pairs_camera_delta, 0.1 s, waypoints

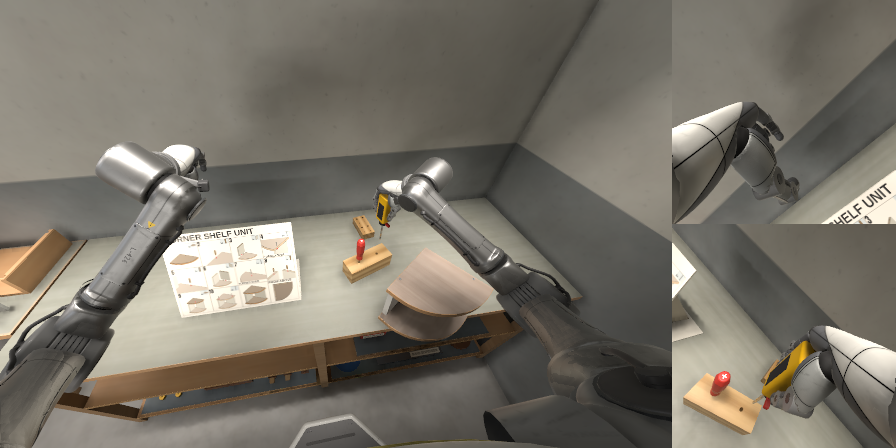R 159 -39 768, -3 68 73, -49 -65 59, 35, tips 14 23 134, 25 74 135, 8 75 135, -12 69 131. L -352 -112 601, -20 36 91, 5 93 -35, 42, tips 12 -11 131, 16 -91 132, 7 -47 80, -11 -44 71. Base. Head -9 45. Camera 812, 0 -71 -71

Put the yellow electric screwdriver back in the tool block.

R: position x=+0 y=+43 z=+43 grip=-14 thumb thumb_x=+4 thumb_y=+50 thumb_z=-22 index index_x=-3 index_y=-29 index_z=-11 middle middle_x=-1 middle_y=-16 middle_z=-6 ring ring_x=+1 ring_y=-6 ring_z=-2 | L: position x=+1 y=+0 z=-1 rotation rx=-0.1 ry=+0.2 rz=+0.2 grip=+1 thumb thumb_x=+0 thumb_y=+0 thumb_z=+0 index index_x=-1 index_y=+0 index_z=+0 middle middle_x=+0 middle_y=-1 middle_z=+0 ring ring_x=+0 ring_y=+0 ring_z=+0 | base forward=+0 left=+0 turn_left=+0.0 | head pan=-0.4 tilt=+0.0
